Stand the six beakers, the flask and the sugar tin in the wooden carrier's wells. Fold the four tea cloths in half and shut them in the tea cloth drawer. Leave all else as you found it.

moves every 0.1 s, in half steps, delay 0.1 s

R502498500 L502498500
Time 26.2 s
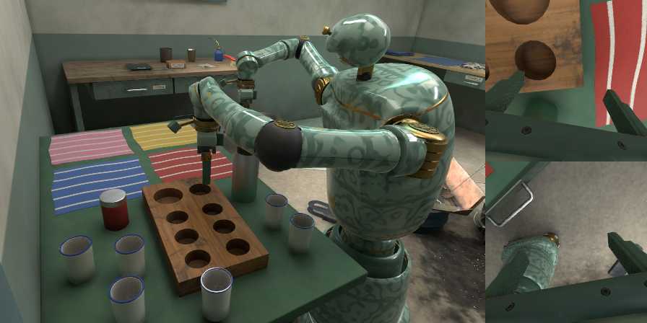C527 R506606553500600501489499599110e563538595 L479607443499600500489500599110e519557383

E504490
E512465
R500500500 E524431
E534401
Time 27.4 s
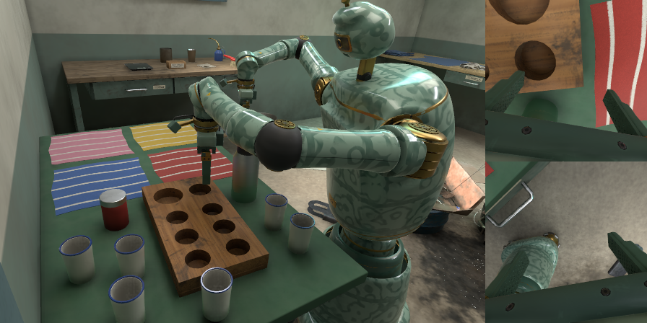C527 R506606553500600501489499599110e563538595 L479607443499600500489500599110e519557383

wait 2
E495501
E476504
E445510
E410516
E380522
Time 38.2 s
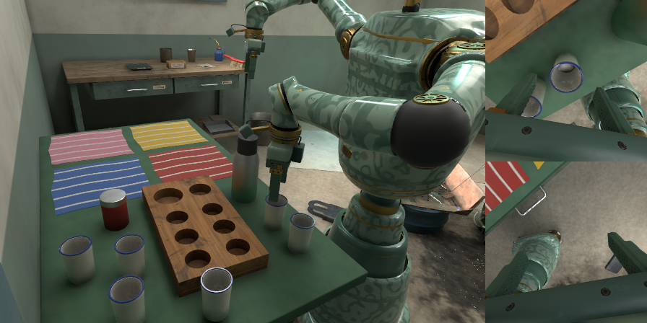C527 R508561553495600500488499599110e571485588 L524598407500600500532500595079e560534345

L500550500
L500548500
L500542500
L500528500
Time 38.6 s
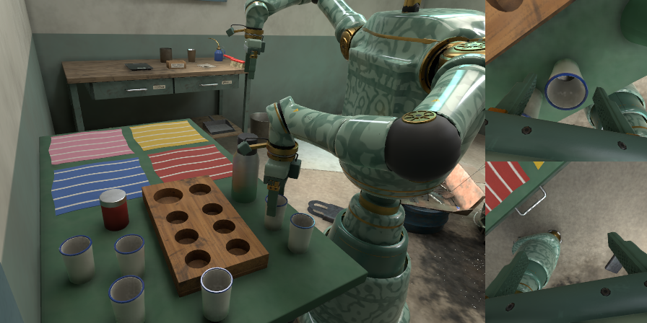C527 R508561553495600500488499599110e571485588 L524608407500600500532500595079e560540347

L500516500
L502506501
L502502501
hold
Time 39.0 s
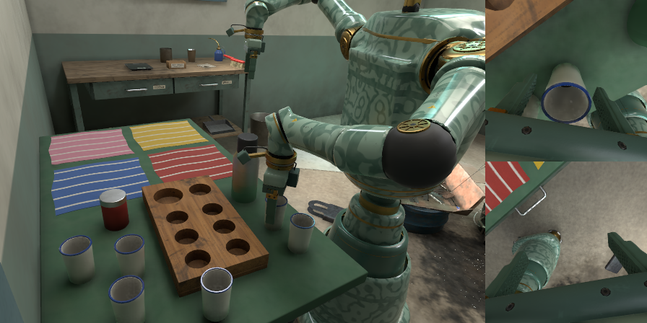C527 R508561553495600500488499599110e571485588 L524613408500600500532500595079e560542347

hold
L500500500500500500495
hold
L500498500500500500495
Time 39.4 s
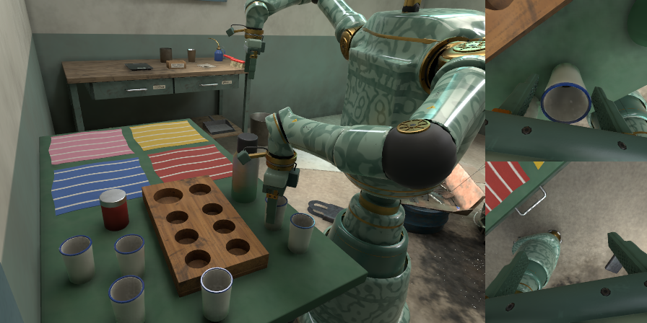C527 R508561553495600500488499599110e571485588 L524613408500600500532500595074e560542347

hold
L502498501500500500495
hold
L501500498500500500495
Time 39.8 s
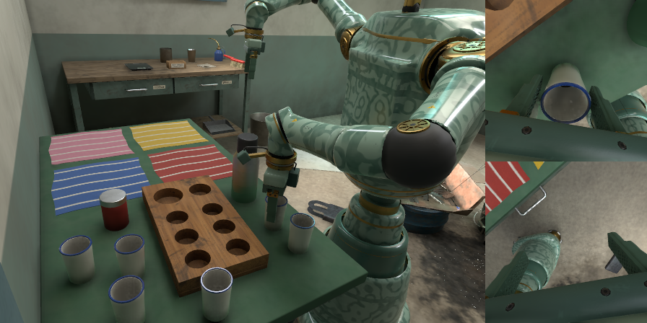C527 R508561553495600500488499599110e571485588 L524613408500600500532500595064e560542347

hold
L500500500500500500495
hold
L502498501500500500495
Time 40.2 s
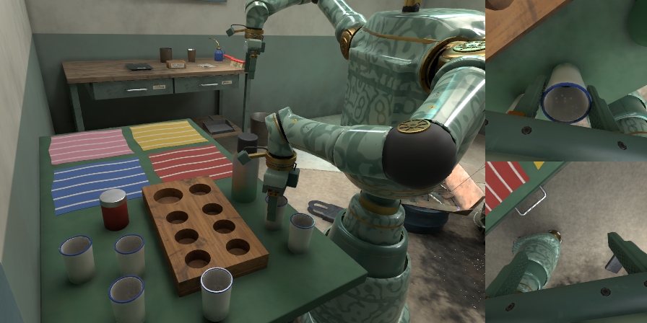C527 R508561553495600500488499599110e571485588 L524613408500600500532500595054e560542347

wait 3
L500500500500500500495
hold
hold
L500492500
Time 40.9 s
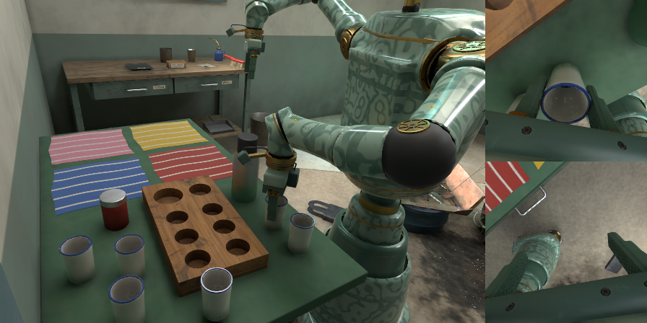C527 R508561553495600500488499599110e571485588 L524613408500600500532500595052e560542347

L500484500
L500470500
L498458499
L489448499
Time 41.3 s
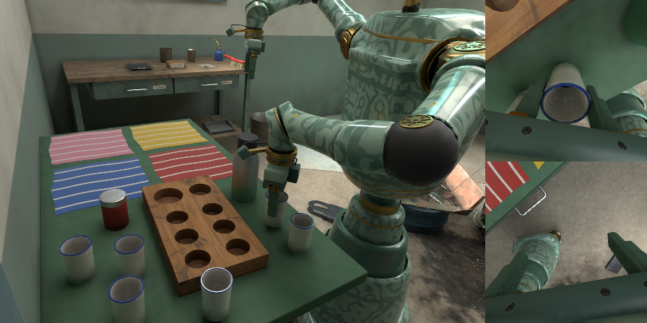C527 R508561553495600500488499599110e571485588 L524609408500600500532500595052e560540347

L479444501
L462448501
L445458503
L431474505
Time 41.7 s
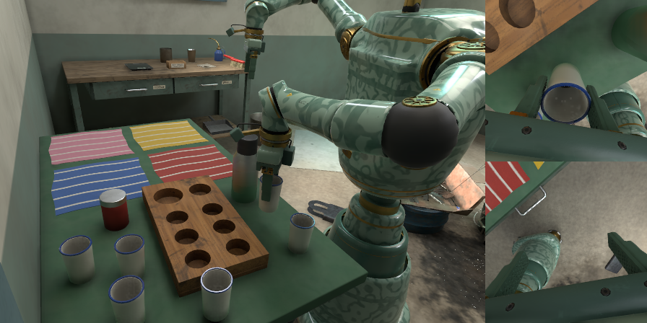C527 R508561553495600500488499599110e571485588 L520599408500600500532500595052e558534347

L422486505
L418494505
L418498505
L420504504501500503500
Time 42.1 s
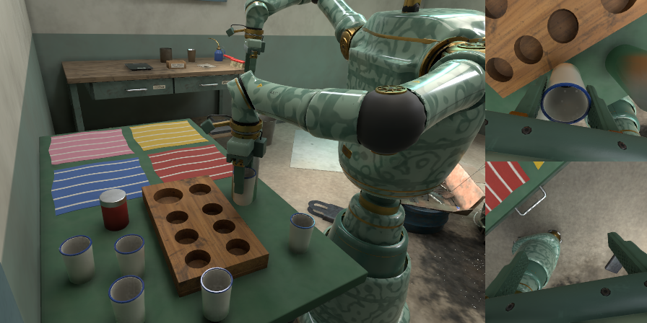C527 R508561553495600500488499599110e571485588 L502595408501600500532500595052e551533354

L428508503
L442512501
L457516502
L475516501
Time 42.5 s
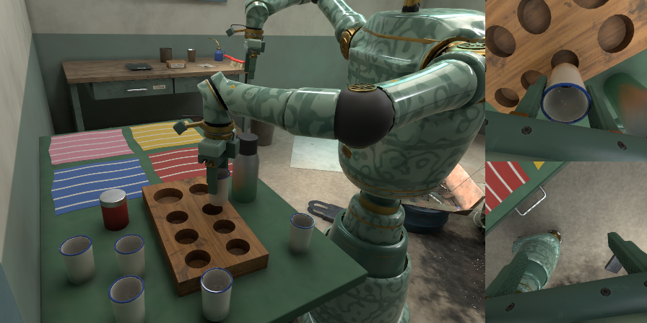C527 R508561553495600500488499599110e571485588 L488597409501600500532500595052e545535363

L487512500
hold
hold
hold
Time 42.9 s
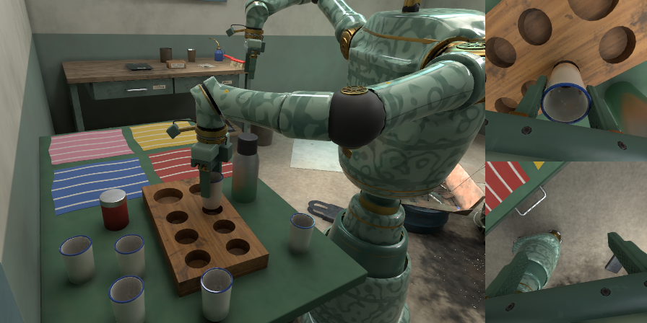C527 R508561553495600500488499599110e571485588 L485599409500600500532500595052e543536366

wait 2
L503504499
L503508499
L503510499
L503510499
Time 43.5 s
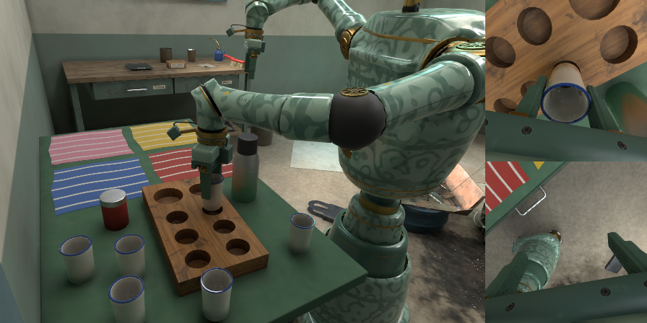C527 R508561553495600500488499599110e571485588 L485600408500600500532500595052e543537366

L503510499
L503510499
L500510500
L500510500
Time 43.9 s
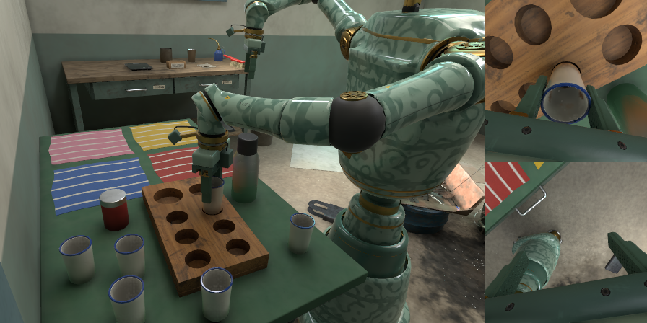C527 R508561553495600500488499599110e571485588 L486603408500600500532500595052e544538366

L502510501
L502510501
L502510501
L501510498
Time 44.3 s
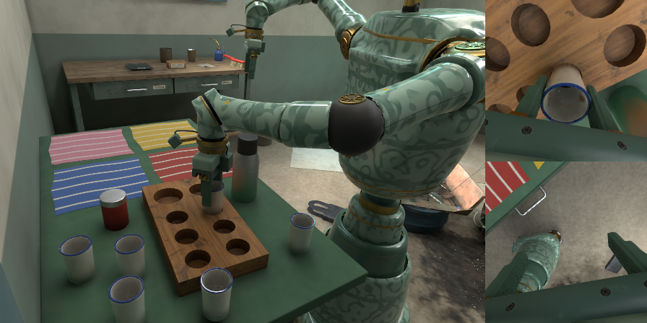C527 R508561553495600500488499599110e571485588 L486605408500600500532500595052e544540366

L501510498
L500508500
L502508501
L502510501
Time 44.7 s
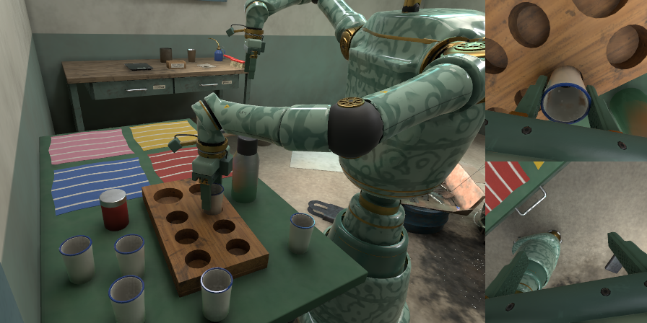C527 R508561553495600500488499599110e571485588 L486608408500600500532500595052e544541367

L500510500
L500510500
L501510498
L502498501
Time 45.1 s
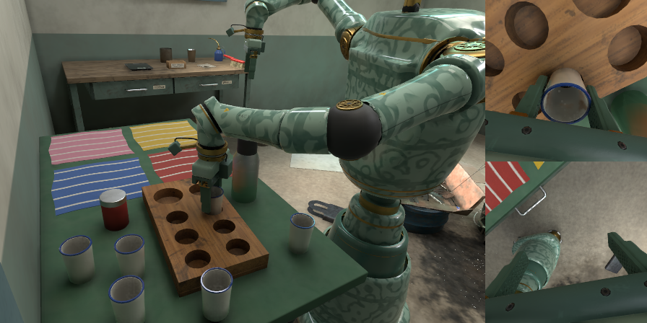C527 R508561553495600500488499599110e571485588 L486610409500600500532500595052e544542367

L503498499
hold
hold
L500498500
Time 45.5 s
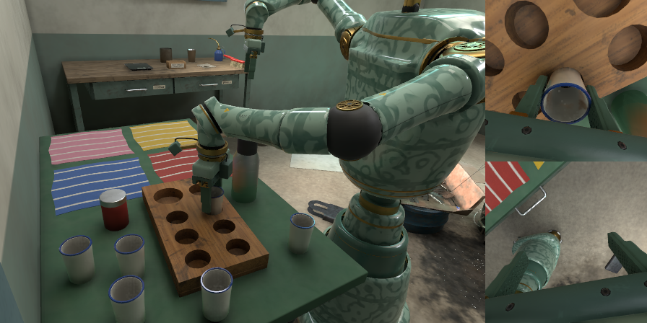C527 R508561553495600500488499599110e571485588 L486610408500600500532500595052e544542367

hold
L500498500500500500520
hold
hold
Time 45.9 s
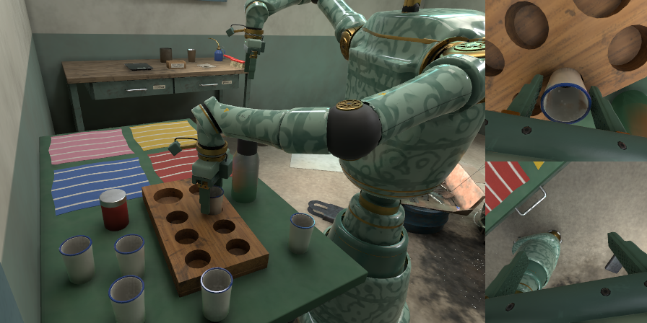C527 R508561553495600500488499599110e571485588 L486610408500600500532500595072e544542367

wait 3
L503492499
L503482499
L503464499
L508450497
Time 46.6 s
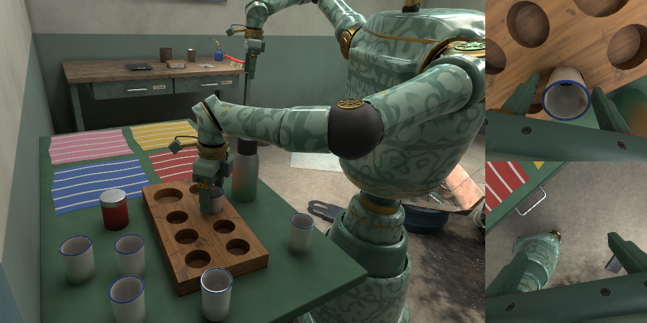C527 R508561553495600500488499599110e571485588 L486608408500600500532500595072e544541367

L521442493
L537446487
L557456479
L572470470501500498503
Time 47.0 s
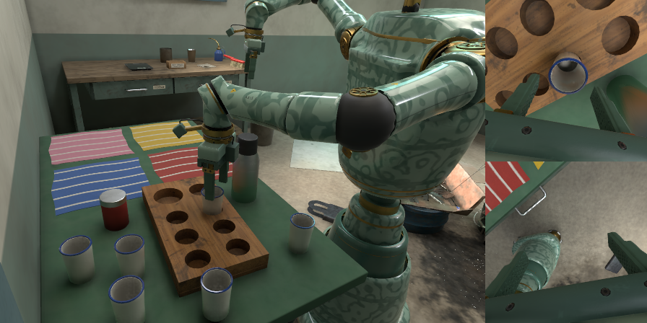C527 R508561553495600500488499599110e571485588 L490597407500600500532500595072e546535361

L584486465
L589496463
L593502463
L594506461
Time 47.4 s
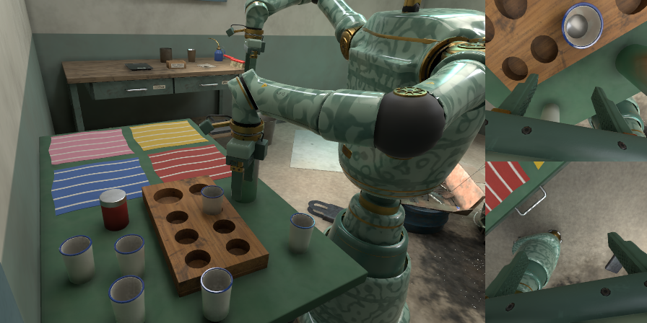C527 R508561553495600500488500599110e571485588 L506593401499600501532500595075e556532349

L592508460
L590508461498500499503
L583508467
L573506473
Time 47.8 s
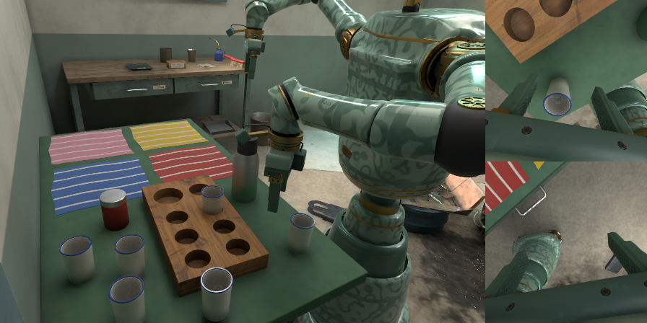C527 R508561553495600500488500599110e571485588 L525594393499600500532500595075e571532338

L552504479
L533502487
L516502494
hold
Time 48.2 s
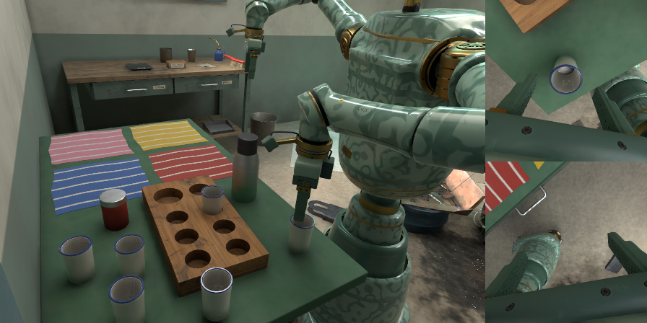C527 R508561553495600500488500599110e571485588 L536595389499600500532500595078e581531333

hold
hold
L500510500
L500522500
L502538501501500498500
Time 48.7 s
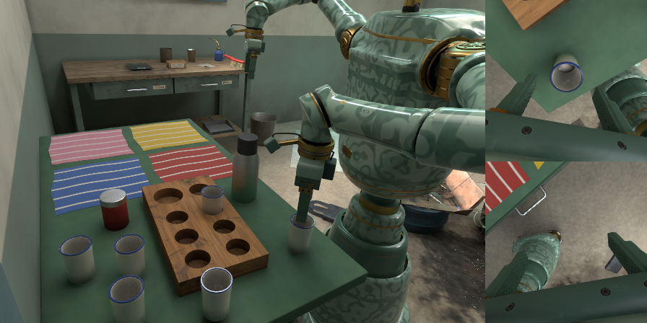C527 R508561553495600500488499599110e571485588 L537596388500600500532500595078e581531333

L501552503
L500558500
L502556501
L502542501
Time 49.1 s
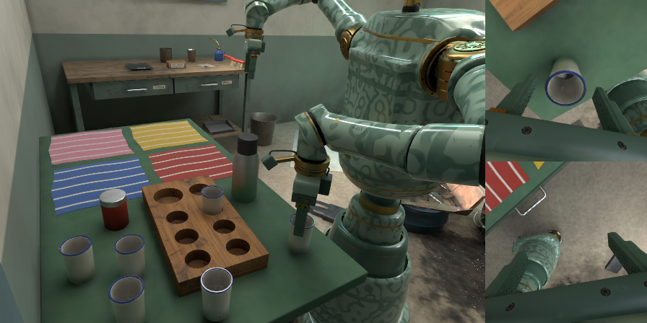C527 R508561553495600500488499599110e571485588 L537606389501600500532500595078e580536334

L502526501
L501512498
hold
L500498500
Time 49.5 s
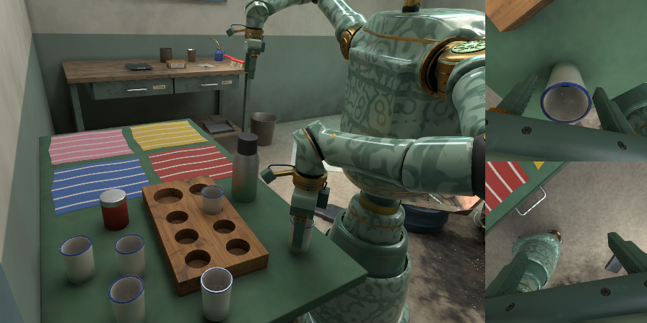C527 R508561553495600500488499599110e571485588 L537613389501600500532500595078e580539334

hold
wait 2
L500500500500500500495
hold
L500500500500500500495
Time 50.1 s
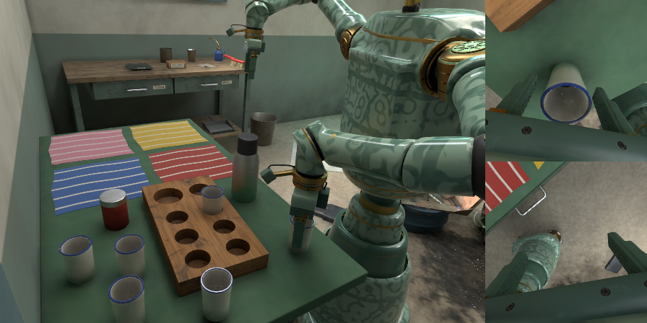C527 R508561553495600500488499599110e571485588 L537613389501600500532500595078e580539334

hold
L502498501500500500495
hold
L501498498500500500495
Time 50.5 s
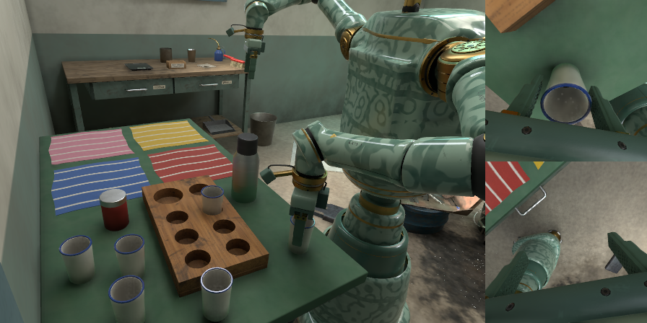C527 R508561553495600500488499599110e571485588 L537613389501600500532500595063e580539334

L501500498
L500500500500500500495
hold
L500498500500500500495
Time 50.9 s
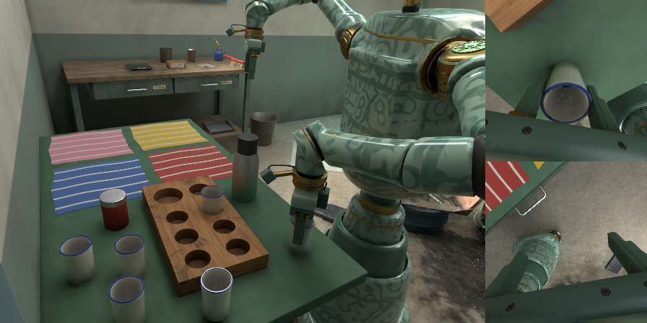C527 R508561553495600500488499599110e571485588 L537613388501600500532500595053e580539334

hold
hold
hold
L502500501500500500495
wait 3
L500492500
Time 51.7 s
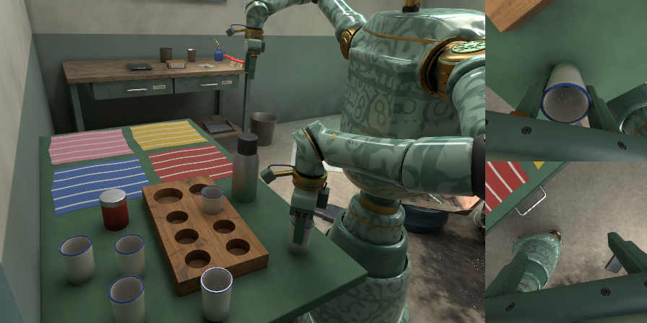C527 R508561553495600500488499599110e571485588 L537613389501600500532500595051e580539334

L500482500
L500468500
L497456501
L488444501
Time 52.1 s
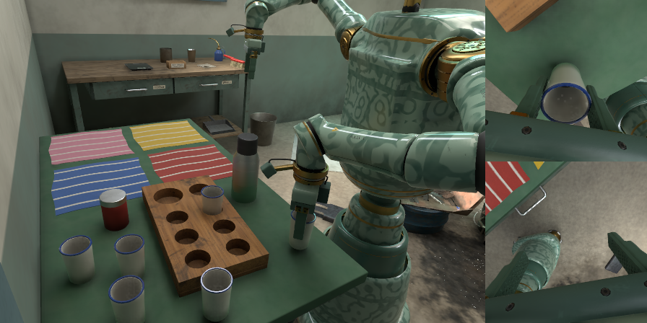C527 R508561553495600500488499599110e571485588 L537609389501600500532500595051e580537334

L477440502
L456450503
L439462506
L425478508499500502500
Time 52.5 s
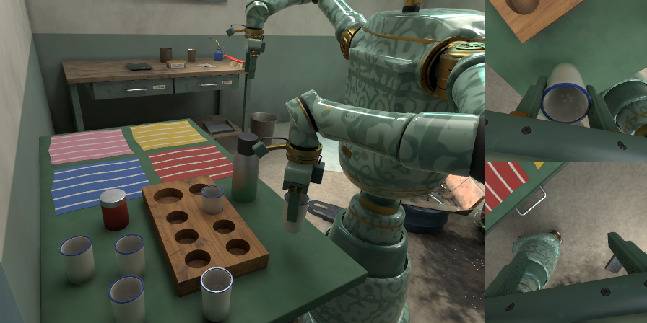C527 R508561553495600500488499599110e571485588 L532598389501600500532499595051e577533334

L416490508
L412498508
L412500508
L413502509
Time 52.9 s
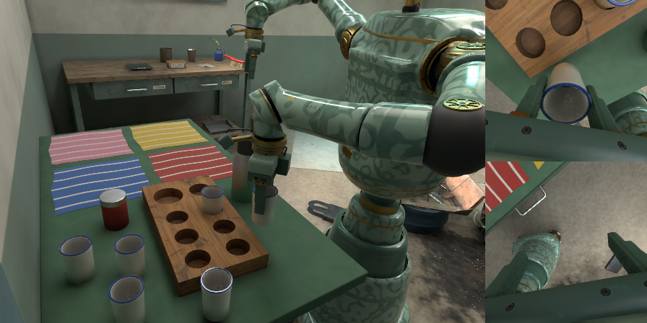C527 R508561553495600500488499599110e571485588 L513596391501600500532500595051e566533341

L420506510
L434512508
L449516504
L469516500
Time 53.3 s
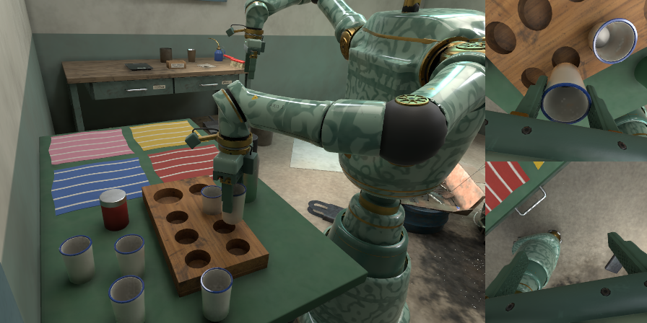C527 R508561553495600500488499599110e571485588 L497597392501600500532500595051e556535350

L484512501501500503500
hold
hold
hold
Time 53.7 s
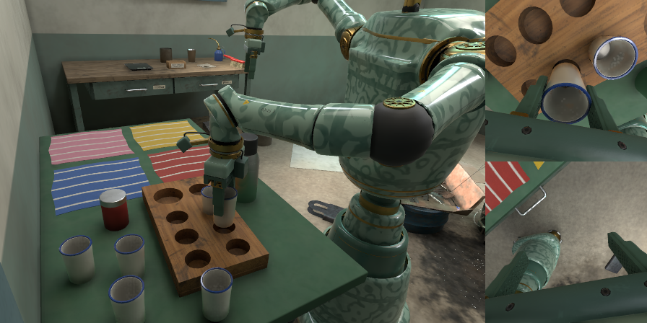C527 R508561553495600500488499599110e571485588 L494599392500600500532500595051e553536352

hold
L500500500
L500504500
L502508501
L502510501
L502510501
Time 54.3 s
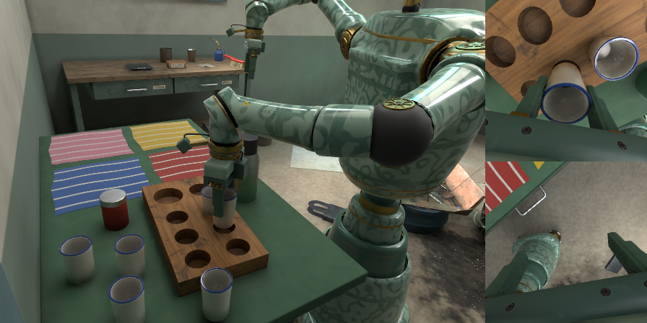C527 R508561553495600500488499599110e571485588 L494600392500600500532500595051e553537352

L502510501
L502508501
L500508500
L501508498
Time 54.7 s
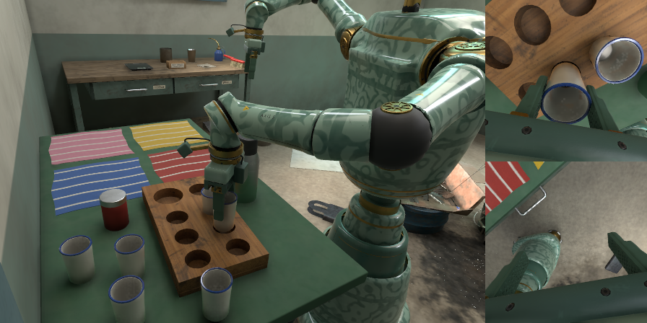C527 R508561553495600500488499599110e571485588 L494603392500600500532500595051e553538353

L501510498
L502510501
L502510501
L502510501
